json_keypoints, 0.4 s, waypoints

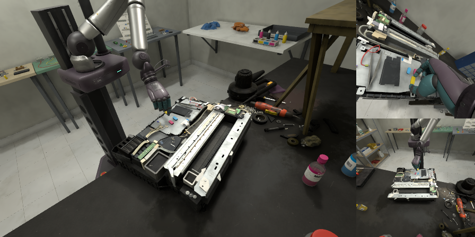R 489 49 122, 8 -3 -100, 93 -35 9, 13, tips 15 27 124, 15 66 125, 6 43 69, -10 41 61, -21 40 55. Base. Camera 954 -384 583, -53 57 -63, 79 61 -11
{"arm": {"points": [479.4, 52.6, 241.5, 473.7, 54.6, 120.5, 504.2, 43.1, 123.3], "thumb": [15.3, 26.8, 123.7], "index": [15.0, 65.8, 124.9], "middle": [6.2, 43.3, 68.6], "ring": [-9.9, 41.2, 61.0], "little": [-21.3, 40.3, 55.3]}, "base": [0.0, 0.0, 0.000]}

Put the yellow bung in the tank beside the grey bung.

{"arm": {"points": [449.5, -84.3, 254.6, 450.0, -84.0, 134.2, 469.8, -86.8, 135.9], "thumb": [15.4, 29.7, 123.1], "index": [15.6, 63.8, 124.4], "middle": [6.1, 43.3, 69.0], "ring": [-10.0, 40.9, 61.5], "little": [-20.5, 39.6, 55.9]}, "base": [-0.1, -0.1, 0.000]}
